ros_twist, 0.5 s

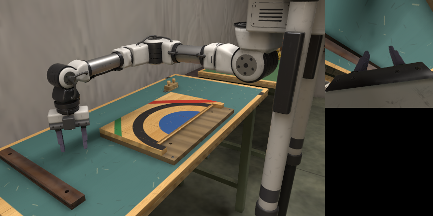R 656 359 69, 2 1 -100, -62 -79 -2, 56. Base. Camera 3 766 488, 55 -74 -39, -81 -59 -3

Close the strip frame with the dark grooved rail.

twist: {linear: {x: 0.086, y: 0.186, z: -0.006}, angular: {x: -0.05, y: 0.02, z: 1.07}}
gripper: {position: 0.056}
cmd_vel: {linear: {x: 0.000, y: 0.000}, angular: {z: 0.000}}
